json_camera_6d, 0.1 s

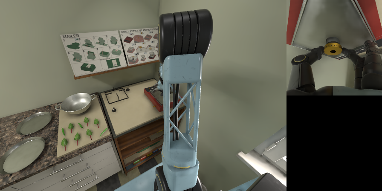R 197 -37 990, 17 37 91, -91 -29 29, 50, tips 0 -42 176, 30 99 175, 0 31 177, -30 108 170. Camera 724, 0 -78 -63
{"arm": {"position": [0.197, -0.037, 0.990], "rotation": [-0.371, 0.882, -0.291, -0.913, -0.288, 0.290], "gripper": 0.050, "thumb": [0.000, -0.042, 0.176], "index": [0.030, 0.099, 0.175], "middle": [0.000, 0.031, 0.177], "ring": [-0.030, 0.108, 0.170]}}

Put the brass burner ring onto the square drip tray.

{"arm": {"position": [0.197, -0.035, 0.991], "rotation": [-0.371, 0.882, -0.291, -0.912, -0.288, 0.291], "gripper": 0.035, "thumb": [0.000, -0.015, 0.169], "index": [0.030, 0.100, 0.175], "middle": [0.000, -0.002, 0.164], "ring": [-0.030, 0.107, 0.171]}}
